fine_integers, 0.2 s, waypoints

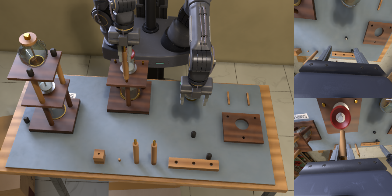R 432 -67 339, 26 0 -97, -1 100 0, 21. L 541 201 237, 0 0 -100, 0 100 0, 73. Base. Camera 1317 86 1280, -60 -5 -80, -7 100 0
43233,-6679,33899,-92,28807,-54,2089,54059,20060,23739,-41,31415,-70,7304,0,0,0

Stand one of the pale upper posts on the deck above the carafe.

43211,-6734,33287,-87,28809,-51,0,54058,20056,23734,-41,31412,-51,7304,-14,-15,2
